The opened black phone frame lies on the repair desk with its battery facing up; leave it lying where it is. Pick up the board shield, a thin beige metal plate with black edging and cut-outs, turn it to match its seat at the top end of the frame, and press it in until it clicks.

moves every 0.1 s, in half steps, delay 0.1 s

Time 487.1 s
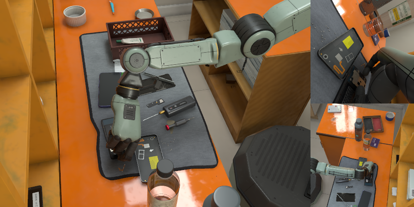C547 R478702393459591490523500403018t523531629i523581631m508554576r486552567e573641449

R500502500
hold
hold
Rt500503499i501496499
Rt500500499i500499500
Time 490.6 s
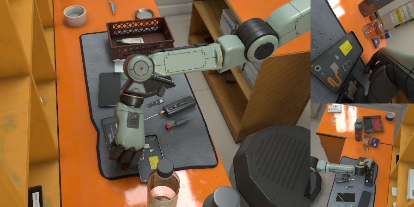C547 R480700386459591490523500403024t522526629i522587630m508552590r486548580e575643446

R501420502
R500430500
R500452500
R500474500
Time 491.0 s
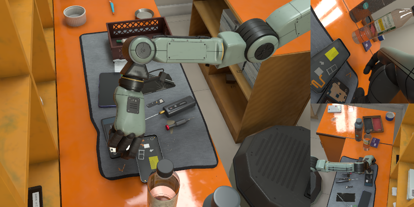C547 R480685387458590490523500403025t522526629i522587630m508552590r486548580e574642445

hold
hold
hold
hold
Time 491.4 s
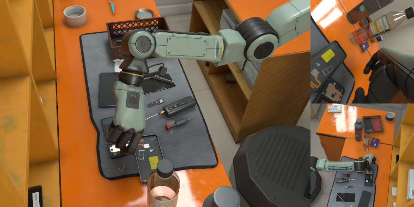C547 R480683387459591490523500403025t522526629i522587630m508552590r486548580e574641445

hold
hold
hold
hold
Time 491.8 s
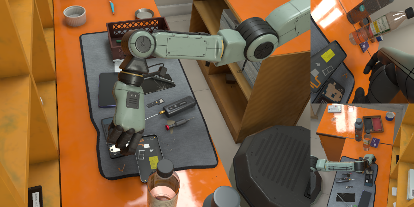C547 R480683387459591490523500403025t522526629i522587630m508552590r486548580e574641445

hold
hold
hold
hold
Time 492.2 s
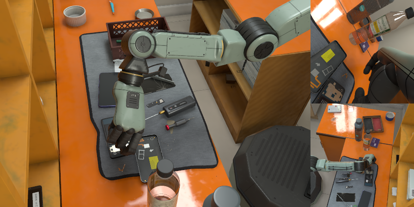C547 R480683387459591490523500403025t522526629i522587630m508552590r486548580e574641445

done
